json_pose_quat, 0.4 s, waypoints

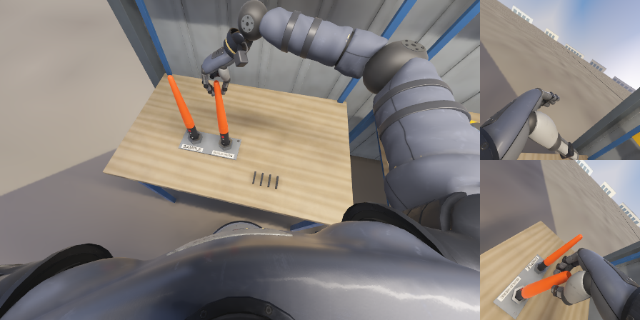R 576 1 341, 0 0 -100, 23 97 0, 14, tips 14 30 125, 24 61 125, 7 58 125, -10 43 56, -22 42 51. L 423 455 610, 93 -15 -34, -17 -98 -3, 96, tips 15 12 123, 21 -106 124, 4 -106 125, -13 -107 122, -28 -104 102. Base. Head -8 64. Camera 112 -9 748, 44 -6 -90, -14 -99 0
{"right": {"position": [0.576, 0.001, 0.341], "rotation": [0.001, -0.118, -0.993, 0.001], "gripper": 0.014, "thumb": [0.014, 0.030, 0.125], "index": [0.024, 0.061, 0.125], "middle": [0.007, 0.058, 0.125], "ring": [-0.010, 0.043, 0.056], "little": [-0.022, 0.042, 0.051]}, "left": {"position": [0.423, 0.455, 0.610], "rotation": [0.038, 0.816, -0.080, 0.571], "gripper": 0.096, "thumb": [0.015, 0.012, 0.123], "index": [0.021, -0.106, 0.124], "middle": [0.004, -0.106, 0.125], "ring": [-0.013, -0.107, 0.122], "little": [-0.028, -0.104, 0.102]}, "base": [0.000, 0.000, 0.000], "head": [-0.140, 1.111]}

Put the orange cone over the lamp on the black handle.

{"right": {"position": [0.576, -0.002, 0.341], "rotation": [0.000, -0.429, -0.903, 0.002], "gripper": 0.001, "thumb": [0.016, 0.041, 0.122], "index": [0.022, 0.053, 0.123], "middle": [0.007, 0.056, 0.124], "ring": [-0.010, 0.042, 0.056]}}
